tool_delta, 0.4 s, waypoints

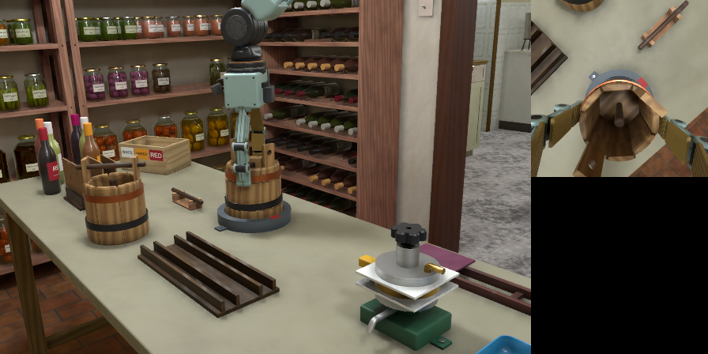R -46 338 1206, 0 100 0, 23 0 97, 135. Base. Camera 1243, -1 28 96, 100 4 0

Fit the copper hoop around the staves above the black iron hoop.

R499500502500500499516 B500500500
